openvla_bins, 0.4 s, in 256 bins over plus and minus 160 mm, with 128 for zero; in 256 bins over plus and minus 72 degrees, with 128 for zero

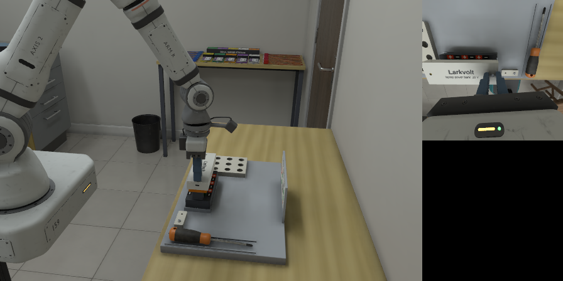R -36 90 1004, 0 91 42, -4 42 -91, 15. Base. Camera 1440, 0 -91 -42

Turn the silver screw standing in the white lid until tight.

128 128 128 128 123 126 14 128 128 128
